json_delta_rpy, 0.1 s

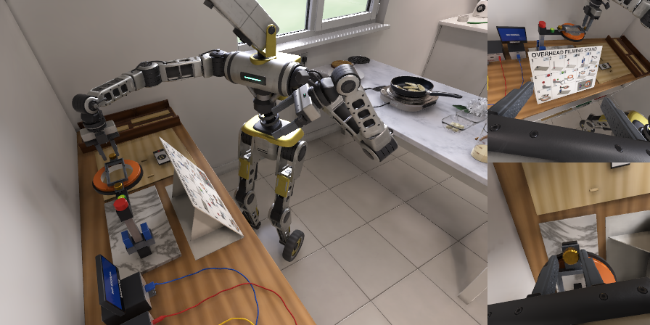R 593 -321 263, 0 0 -100, -93 37 0, 34. L 328 237 446, 40 -70 -59, -84 -54 8, 110. Base. Camera 905 577 849, -60 -49 -64, -60 80 -5

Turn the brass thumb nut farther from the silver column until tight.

{"right": {"position": {"x": -0.1, "y": 0.4, "z": 0.1}, "rotation": {"roll": 0.0, "pitch": 0.1, "yaw": 12.1}}}
